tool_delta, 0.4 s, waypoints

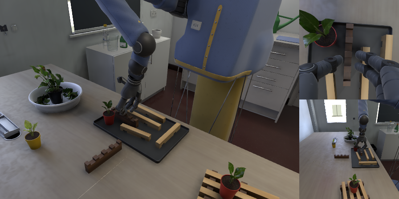R -90 546 823, -21 95 22, 61 -4 79, 27, tips 0 -26 176, 15 24 178, -15 24 178. Camera 626, 2 51 86, 100 -4 0

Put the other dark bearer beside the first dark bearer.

R488498535501500500499t500500500i500500500m500499500
